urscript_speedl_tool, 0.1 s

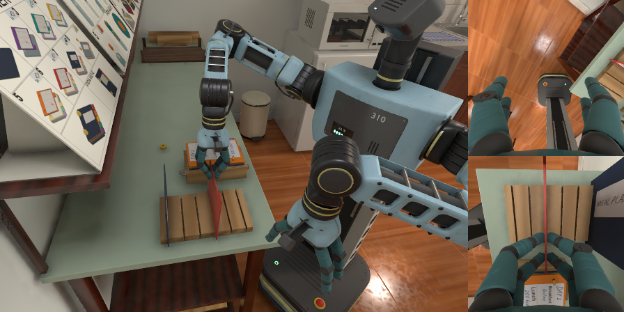R -33 520 584, -1 98 -18, -98 -5 -20, 0, tips 19 -9 131, 19 8 132, -19 8 132, -19 -8 132. L 157 467 298, 0 100 0, -67 0 74, 112, tips 19 66 131, 19 -66 131, -19 -66 131, -19 66 131. Base. Camera 1449, 4 62 78, 100 -6 0

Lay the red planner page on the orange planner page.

speedl(in_tool([0.005, -0.003, -0.017, 0.00, 0.00, 0.00]), a=5) # right
rq_move(255) # right
set_thumb([0.000, 0.067, -0.046]) # right
set_index([0.000, -0.081, -0.073]) # right
set_middle([0.000, -0.080, -0.072]) # right
set_ring([0.000, 0.091, -0.089]) # right
speedl(in_tool([0.000, 0.000, 0.000, 0.00, 0.00, 0.00]), a=5) # left
rq_move(0) # left
set_thumb([0.000, 0.000, 0.000]) # left
set_index([0.000, 0.000, 0.000]) # left
set_middle([0.000, 0.000, 0.000]) # left
set_ring([0.000, 0.000, 0.000]) # left
set_base([0.000, 0.000, 0.00])
